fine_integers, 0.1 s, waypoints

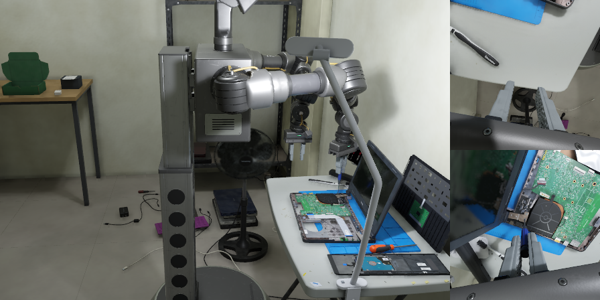R 510 42 131, -1 1 -100, -83 -56 0, 11. L 373 216 115, 0 0 -100, -100 -4 0, 33. Base. Camera 0 -1473 803, 4 93 -36, 100 -4 1
51041,4176,13083,-27692,14700,154,1108,37298,21554,11533,-22660,21739,24,3310,0,0,0

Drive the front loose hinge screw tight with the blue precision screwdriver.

51041,4176,12883,-30860,5678,184,25,37161,21563,11511,-22747,21788,-90,3310,0,0,10
